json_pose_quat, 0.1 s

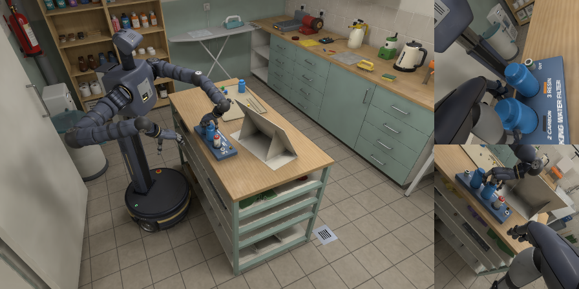R 432 -363 1093, 0 0 -100, 56 83 0, 96, tips 15 -12 123, 21 106 124, 4 106 125, -13 107 122, -28 104 102. L 515 3 966, -2 0 -100, 98 -20 -2, 57, tips 15 -9 124, 24 -82 126, 5 -81 125, -10 -42 56, -22 -42 51. Base. Camera 994 -1260 1930, -26 73 -63, 96 29 -5
{"right": {"position": [0.432, -0.363, 1.093], "rotation": [0.002, 0.295, 0.955, 0.001], "gripper": 0.096, "thumb": [0.015, -0.012, 0.123], "index": [0.021, 0.106, 0.124], "middle": [0.004, 0.106, 0.125], "ring": [-0.013, 0.107, 0.122], "little": [-0.028, 0.104, 0.102]}, "left": {"position": [0.515, 0.003, 0.966], "rotation": [0.005, -0.773, -0.634, 0.007], "gripper": 0.057, "thumb": [0.015, -0.009, 0.124], "index": [0.024, -0.082, 0.126], "middle": [0.005, -0.081, 0.125], "ring": [-0.010, -0.042, 0.056], "little": [-0.022, -0.042, 0.051]}, "base": [0.000, 0.000, 0.000]}

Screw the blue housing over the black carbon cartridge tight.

{"left": {"position": [0.515, 0.003, 0.969], "rotation": [0.004, -0.714, -0.700, 0.007], "gripper": 0.069, "thumb": [0.015, -0.003, 0.124], "index": [0.024, -0.088, 0.125], "middle": [0.005, -0.088, 0.125], "ring": [-0.010, -0.041, 0.060], "little": [-0.022, -0.040, 0.056]}}
